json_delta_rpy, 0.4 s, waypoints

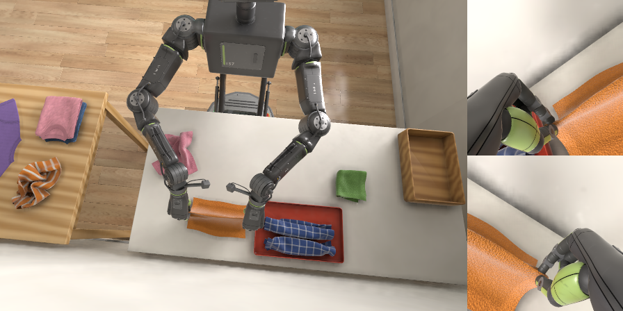R 687 -152 82, 2 8 -100, 100 -4 2, 0, tips 14 40 122, 17 57 124, 7 45 63, -10 43 56, -22 42 51. L 698 78 85, 4 -8 -100, -100 4 -4, 0, tips 15 -33 124, 18 -47 124, 6 -45 63, -10 -43 56, -22 -42 51. Base. Camera 751 34 1125, -29 -3 -96, -10 99 0

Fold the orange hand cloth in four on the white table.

{"right": {"position": {"x": -6.3, "y": 4.0, "z": 40.9}, "rotation": {"roll": 0.4, "pitch": -2.4, "yaw": 1.0}, "thumb": {"thumb_x": 4.1, "thumb_y": 25.0, "thumb_z": -12.1}, "index": {"index_x": 3.9, "index_y": -24.8, "index_z": -12.3}, "middle": {"middle_x": 0.0, "middle_y": 0.1, "middle_z": 0.0}, "ring": {"ring_x": -0.2, "ring_y": -0.5, "ring_z": 0.5}, "little": {"little_x": 0.6, "little_y": -0.7, "little_z": 0.2}}, "left": {"position": {"x": -7.5, "y": 4.8, "z": 40.4}, "rotation": {"roll": 0.0, "pitch": -2.2, "yaw": 0.9}, "thumb": {"thumb_x": 3.2, "thumb_y": -31.8, "thumb_z": -14.2}, "index": {"index_x": 6.2, "index_y": 29.9, "index_z": -18.5}, "middle": {"middle_x": 0.0, "middle_y": 0.8, "middle_z": 0.5}, "ring": {"ring_x": -0.3, "ring_y": 0.5, "ring_z": 0.2}, "little": {"little_x": 0.4, "little_y": 0.1, "little_z": 0.2}}, "base": {"forward": 0.0, "left": -0.1, "turn_left": 0.0}}
